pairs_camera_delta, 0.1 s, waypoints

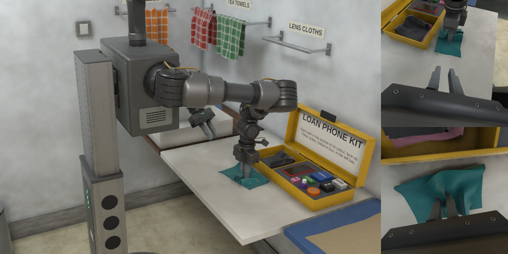R 225 197 1718, -1 92 40, 56 33 -76, 10. L 97 40 1827, 50 85 -18, -79 36 -50, 20. Base. Camera 1648, 1 -92 -39

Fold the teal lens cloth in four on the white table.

R: position x=+0 y=-2 z=-1 rotation rx=+0.0 ry=-0.1 rz=+0.0 grip=-5 | L: position x=+1 y=+1 z=+0 | base forward=+0 left=+0 turn_left=+0.0
